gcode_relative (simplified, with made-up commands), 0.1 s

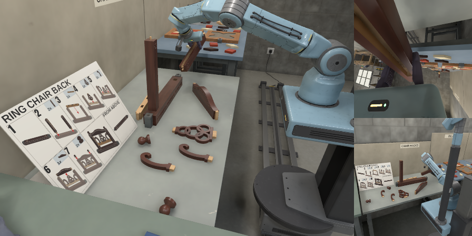R 647 -249 196, -31 -45 -83, 95 -22 -23, 35. Base. Camera 386 1045 573, 22 -82 -53, -96 -27 1

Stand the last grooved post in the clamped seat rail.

G91 G1 X4.1 Y5.8 Z2.3 A1.2 B3.7 C6.0 S25.8
